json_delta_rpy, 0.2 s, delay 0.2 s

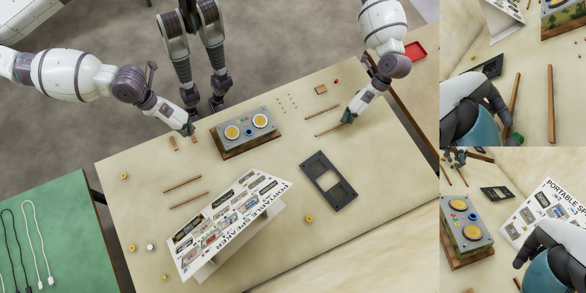R 439 -237 191, 0 0 -100, 83 56 0, 38, tips 21 17 153, 21 98 154, 9 54 93. L 603 409 24, 0 0 -100, -49 87 0, 9, tips 24 -38 134, 26 -79 135, 8 -54 93. Base. Camera 861 -262 1185, -29 12 -95, 41 91 -1

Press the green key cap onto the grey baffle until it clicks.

{"right": {"grip": 0.33}, "left": {"position": {"x": 0.0, "y": 0.0, "z": -1.4}, "rotation": {"roll": -0.1, "pitch": 0.2, "yaw": 0.0}}}
